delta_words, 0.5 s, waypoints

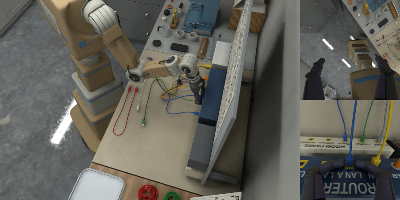R 222 1018 710, 35 93 -9, 30 -2 95, 21, tips 0 -20 129, 0 17 130. L -208 620 1438, 0 100 0, 57 0 -82, 126, tips 0 75 146, 0 -74 147. Base. Camera 1177, -2 82 57, 100 3 0

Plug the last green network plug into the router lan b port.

R left 36 up 32 away 5 tipnear 2 cw 7 tipright 2 open 6t500499501i500504501 L right 0 tipaway 0 B500500500
